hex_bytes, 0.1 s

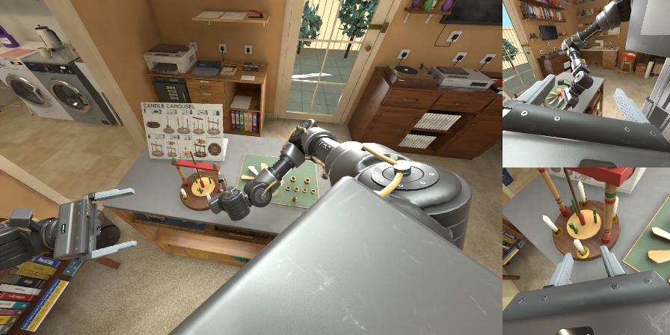R -145 648 391, -47 68 56, 77 1 64, 52. L -281 388 180, 95 7 31, 28 29 -92, 110. Base. Head -39 50. Camera 757, 0 76 64, 100 0 0

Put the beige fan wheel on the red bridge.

7C48FD7D48217F17E5878800800800800800800000800800800800800
